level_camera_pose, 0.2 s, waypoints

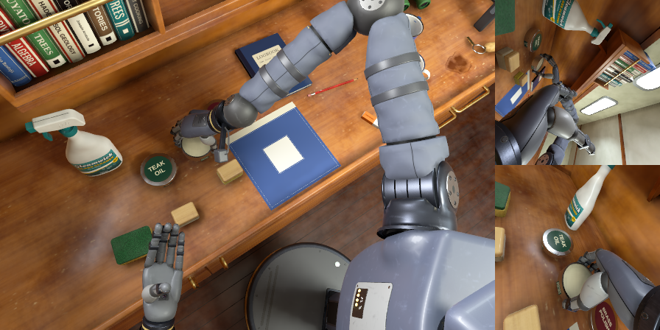R -82 820 352, -1 100 -4, -98 0 21, 76, tips 16 2 125, 21 92 125, 4 94 126, -13 90 122, -28 90 109. L -110 619 52, 31 -84 45, 21 -41 -89, 96, tips 15 12 123, 21 -106 124, 3 -106 125, -12 -107 122, -28 -105 102. Camera 868, 6 94 34, 100 -6 0
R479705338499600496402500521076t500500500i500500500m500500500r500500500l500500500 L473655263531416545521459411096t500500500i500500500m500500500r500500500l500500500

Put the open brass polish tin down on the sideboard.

R480711338499600497402500521061t501528499i499484500m500492500r501497500 Lt500501500
